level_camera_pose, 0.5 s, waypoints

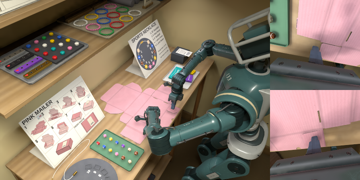R 248 1079 1051, -7 99 -12, 54 14 83, 0. L 96 1082 813, 0 100 0, 54 0 84, 0. Base. Camera 1098, 0 66 75, 100 0 0
R562770513493599488554514583000 L524771453500600500554500584000 B500500500

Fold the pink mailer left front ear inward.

R562772513493599488554514583000 L526772457500600500554500584000
